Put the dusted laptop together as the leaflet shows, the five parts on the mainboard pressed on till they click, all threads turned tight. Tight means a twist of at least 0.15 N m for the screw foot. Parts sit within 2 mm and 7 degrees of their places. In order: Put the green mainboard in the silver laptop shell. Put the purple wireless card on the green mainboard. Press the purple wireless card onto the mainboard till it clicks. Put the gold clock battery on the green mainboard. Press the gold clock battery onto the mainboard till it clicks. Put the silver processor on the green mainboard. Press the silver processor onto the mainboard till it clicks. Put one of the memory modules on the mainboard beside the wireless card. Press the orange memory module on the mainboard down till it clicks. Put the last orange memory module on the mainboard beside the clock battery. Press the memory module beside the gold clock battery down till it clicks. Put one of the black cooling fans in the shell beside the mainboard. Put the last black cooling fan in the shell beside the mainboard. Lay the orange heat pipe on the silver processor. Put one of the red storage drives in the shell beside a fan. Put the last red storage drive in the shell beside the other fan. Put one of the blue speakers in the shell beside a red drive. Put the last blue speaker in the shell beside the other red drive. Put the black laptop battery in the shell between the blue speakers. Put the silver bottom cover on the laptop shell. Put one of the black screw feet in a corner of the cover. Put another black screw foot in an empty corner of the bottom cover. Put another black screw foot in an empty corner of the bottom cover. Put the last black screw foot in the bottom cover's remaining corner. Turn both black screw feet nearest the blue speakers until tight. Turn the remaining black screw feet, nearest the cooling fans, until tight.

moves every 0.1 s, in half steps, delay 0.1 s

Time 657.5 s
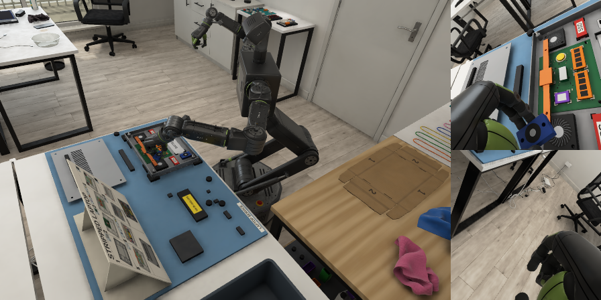C539 R476681726499600500428500430017t517524607i517570608m507543574r490540566l479539559e557668745 L448709502499600499585500448026t515474624i523433625m506434625r490458557l478459551e542668478

L484500635502528500500e445498511
L485500637500528500500e436502517
L487498637500526500500e429500523
L486500635500526500500e424498528
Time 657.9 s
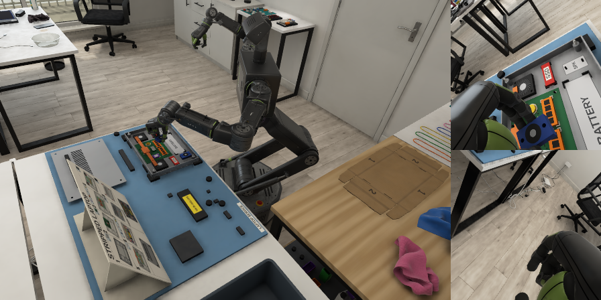C539 R476682726499600500428500430017t517524607i517570608m507543574r490540566l479539559e558668745 L445709532499600499573500431026t514475625i524434625m506434625r490458556l478458551e531668481

L486498635502526500500e416498538
L488512624502524500500e421502541
L491536603500520500500e437508537
L494550569500514500500e457520528
